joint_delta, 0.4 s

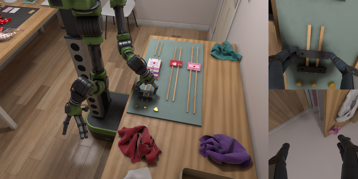R joints 78 5 135 -35 -111 -65, 119 -687 160, 16 -74 -65, 90 -16 41, 126, tips 0 -75 146, 12 74 147, -12 74 147. L joints -63 24 92 -35 -94 -126, 385 -237 28, 0 0 -100, 100 0 0, 86, tips 0 51 146, 12 -51 146, -12 -51 146. Torso joints 584. Base. Camera 540 -1069 985, -19 64 -74, 97 24 -4

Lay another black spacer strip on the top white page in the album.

L500512534495464474485t500492500i500509500m500508500 B500500500
